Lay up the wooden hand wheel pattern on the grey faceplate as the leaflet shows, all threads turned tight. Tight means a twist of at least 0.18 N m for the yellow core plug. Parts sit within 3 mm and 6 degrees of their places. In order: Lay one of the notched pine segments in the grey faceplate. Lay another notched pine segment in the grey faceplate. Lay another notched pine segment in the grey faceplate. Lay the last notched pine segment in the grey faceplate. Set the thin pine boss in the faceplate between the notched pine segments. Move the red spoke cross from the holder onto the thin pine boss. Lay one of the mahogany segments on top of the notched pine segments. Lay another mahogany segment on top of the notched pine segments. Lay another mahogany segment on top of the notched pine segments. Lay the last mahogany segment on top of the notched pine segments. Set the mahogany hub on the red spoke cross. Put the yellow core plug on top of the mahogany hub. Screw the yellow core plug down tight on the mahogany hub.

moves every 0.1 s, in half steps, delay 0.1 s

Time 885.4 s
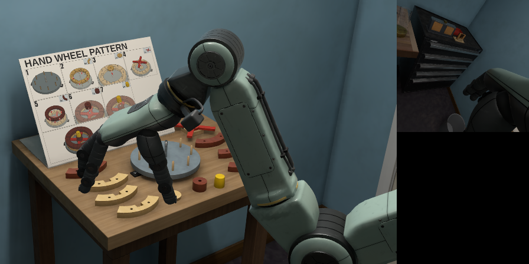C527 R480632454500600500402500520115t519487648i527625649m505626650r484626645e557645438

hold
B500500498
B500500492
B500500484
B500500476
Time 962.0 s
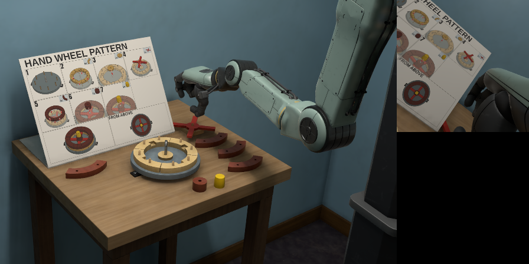C527 R504684654479592533443461572026t522525630i522588632m508552590r487548579e578642541

Rt498467513i507530510m500557551
Rt498474504i506517503m502566533
Rt498486499i505505500m502539510
Ri502503499m501522501
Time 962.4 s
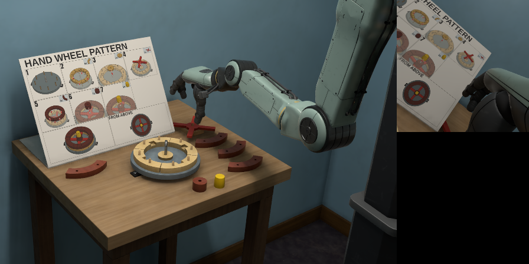C527 R504684654479592533443461572102t521492648i528623650m507604649r487548579e578642541

hold
Rm500506500
Rt500499500
Ri501504499
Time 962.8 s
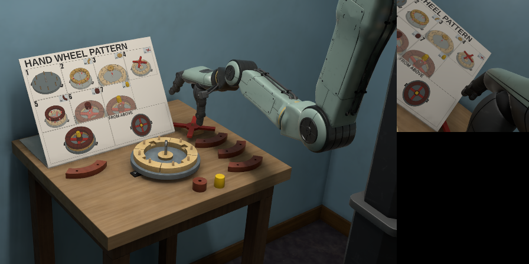C527 R504684654479592533443461572115t520488647i530621650m508626650r487548579e578642541

Rt500507502i501501500m500499500
R505500510502500500500t500511502i501496500m500495500
R508502523506502499500t500513501i500491500m500492500
R515514545508502499500t500511500i500491500m500490500
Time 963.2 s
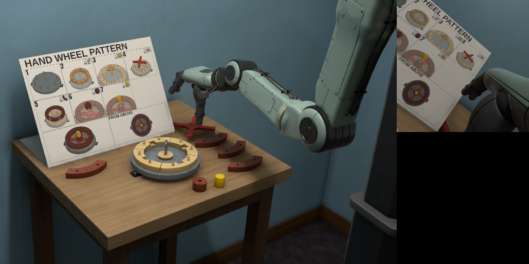C527 R504684655479592534443460572111t520493649i531621651m508624650r487548579e578642541

R522526562508500499500t499509499m500489500
R522538560t499509500i500495499m500489500
R517546547t500509500i500492500m500489500
R511540525t500510500i500490500m500489500
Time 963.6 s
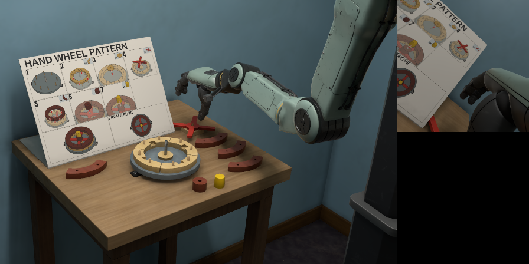C527 R508690667480590538443457571086t519506649i531611650m508611650r487548579e576640549

R505524506t500509500i500490500m500489500
R500512498t500502500i500490500m500494500
Rt500502500i500497500m500495500
Rt500502500i500496500m500496500
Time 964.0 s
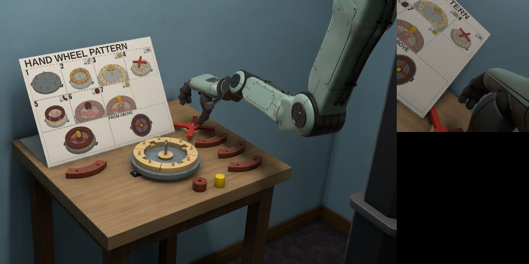C527 R510696670480590538444457571063t519516649i531598650m508598650r487548579e575639552

Ri500497500
Rt500505499i500495499m500497499
Rt500500499i500498500m500499500
R500500498496500496500t501500500
